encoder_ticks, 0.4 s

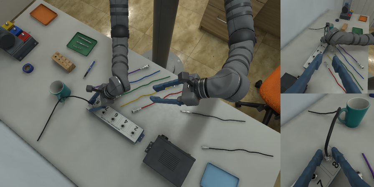R joints 41 -4 -14 69 3 -121 112, 687 -288 63, 29 -64 -71, -92 -40 0, 27. L joints 65 19 -34 70 -124 108 86, 652 30 292, 2 -80 -60, -99 8 -14, 30. Camera 869 40 897, -32 -11 -94, -18 98 -5
2513,2005,1891,2831,2086,674,3321,27,2790,2262,1665,2846,642,3276,3024,30

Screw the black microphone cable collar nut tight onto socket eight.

2370,2324,1772,3165,2440,1000,2783,27,2791,2261,1664,2846,641,3276,3024,30
